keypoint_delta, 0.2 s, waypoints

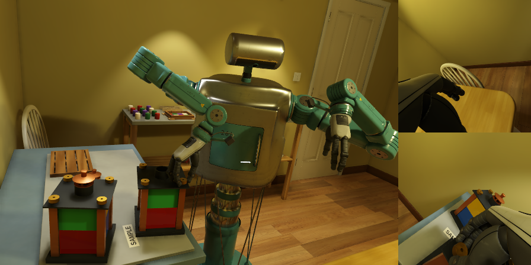R -5 403 800, 0 100 0, -84 0 -54, 22, tips 16 27 125, 24 64 125, 6 65 125. L 433 284 801, 0 100 0, 16 0 99, 96, tips 15 12 123, 21 -106 124, 4 -106 125. Base. Camera 1384, 3 29 96, 99 -11 0

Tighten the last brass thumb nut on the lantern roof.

R499500500488500519513500484t499501500i500501500m500501500 L499501500501499500501500500 B500500500
